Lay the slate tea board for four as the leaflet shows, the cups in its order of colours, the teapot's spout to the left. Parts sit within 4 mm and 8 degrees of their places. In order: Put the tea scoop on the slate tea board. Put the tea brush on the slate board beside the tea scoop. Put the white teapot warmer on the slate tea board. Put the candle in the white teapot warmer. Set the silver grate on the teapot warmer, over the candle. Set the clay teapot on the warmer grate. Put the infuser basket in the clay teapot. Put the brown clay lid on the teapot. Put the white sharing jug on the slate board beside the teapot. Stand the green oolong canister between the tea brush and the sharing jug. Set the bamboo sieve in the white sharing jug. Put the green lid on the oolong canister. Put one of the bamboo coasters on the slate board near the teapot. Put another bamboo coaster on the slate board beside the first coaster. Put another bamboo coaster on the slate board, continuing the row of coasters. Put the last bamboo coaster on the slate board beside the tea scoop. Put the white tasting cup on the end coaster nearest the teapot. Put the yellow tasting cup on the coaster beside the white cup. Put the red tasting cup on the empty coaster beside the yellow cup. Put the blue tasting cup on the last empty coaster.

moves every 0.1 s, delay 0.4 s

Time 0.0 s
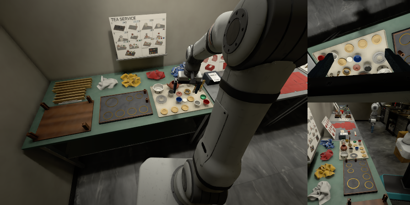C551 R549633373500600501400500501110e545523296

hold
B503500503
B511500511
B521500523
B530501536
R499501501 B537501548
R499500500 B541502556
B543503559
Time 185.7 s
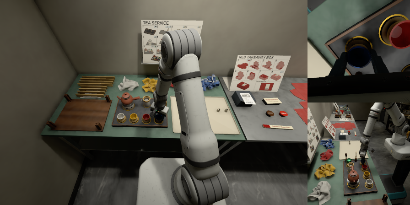C551 R513694368500600500410500543048e523550334

hold
R500488500
R500476500500500500540
R500464498500500500540
R500458497500500500540
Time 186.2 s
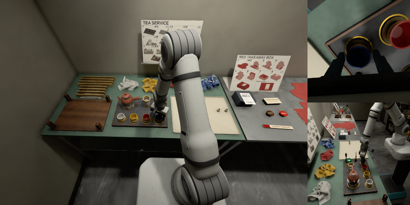C551 R513694368500600500410500543060e523550335

R500455494500500500537
R500454491
R499455487
R499457483
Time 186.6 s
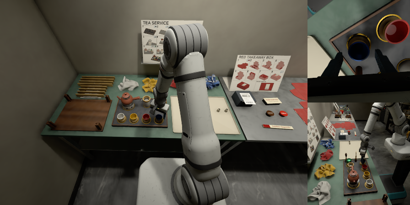C551 R513687368500600500410500543068e525544328

R499462483
R500469485
R500487490
R500503494
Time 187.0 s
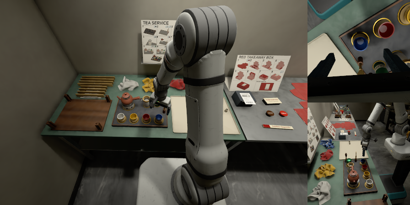C551 R513665364500600500410500543109e529531312

R500507498
R500503499
hold
hold
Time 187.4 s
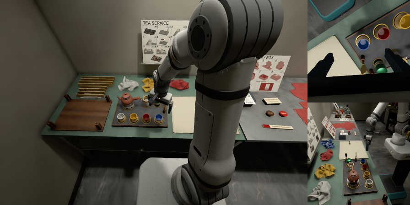C551 R513653358500600500410500543110e532525299

hold
hold
hold
hold
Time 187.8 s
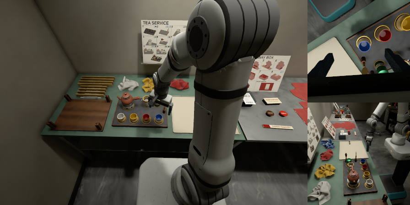C551 R513654357500600500410500543110e532525300

hold
hold
hold
hold
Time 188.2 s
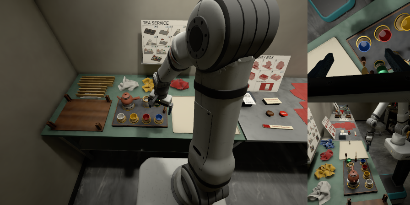C551 R513654357500600500410500543110e532525300

hold
hold
hold
hold
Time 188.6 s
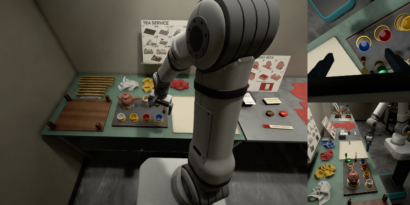C551 R513654357500600500410500543110e532525300

done
